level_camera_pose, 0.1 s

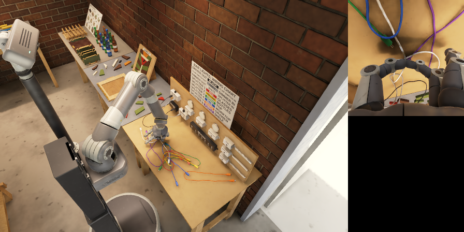R -113 1401 1043, -10 98 16, -98 -7 -16, 0, tips 0 -11 158, 30 104 172, 0 7 161, -30 105 172. Base. Camera 2280, 0 74 67, 100 0 0
R472850511490598516402493484000t500500500i500500500m500500500r500500500 B500500500

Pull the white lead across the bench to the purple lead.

R467850517488598515403492478000t500516488i500495503m500474480r500496502
